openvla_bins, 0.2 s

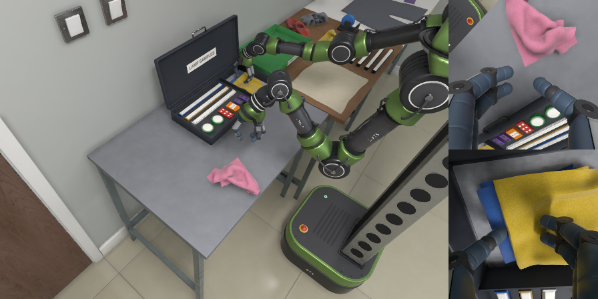R 92 -368 1508, -8 62 78, 77 53 -35, 40, tips 0 -29 146, 12 28 146, -12 28 147. L 82 -46 1040, -5 63 77, -99 6 -12, 24, tips 0 21 145, 12 -20 146, -12 -20 146. Base. Camera 1761, 5 -63 -77

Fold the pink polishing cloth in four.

127 127 129 130 126 130 82 128 128 128 128 128 128 128 128 128 128 128 128 128 128 128 50 128 128 128 128 128 128 128 128 128 128 128 128
